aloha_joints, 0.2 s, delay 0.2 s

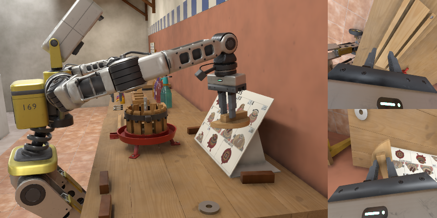R joints 120 60 -108 62 -80 98 -12, 498 -486 240, 10 1 -99, -21 98 -1, 23. L joints 93 82 -79 117 -83 102 -52, 350 361 159, 0 0 -100, 100 2 0, 34. Torso joints 327. Base. Camera -2 -1181 445, 37 90 -22, 92 -39 -3
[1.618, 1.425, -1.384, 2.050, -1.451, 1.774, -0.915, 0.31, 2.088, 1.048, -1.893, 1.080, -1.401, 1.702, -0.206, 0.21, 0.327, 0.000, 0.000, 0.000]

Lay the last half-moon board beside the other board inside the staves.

[1.617, 1.426, -1.385, 2.052, -1.452, 1.772, -0.915, 0.31, 2.148, 1.066, -1.796, 1.429, -1.293, 1.799, -0.435, 0.01, 0.328, 0.000, 0.000, 0.000]
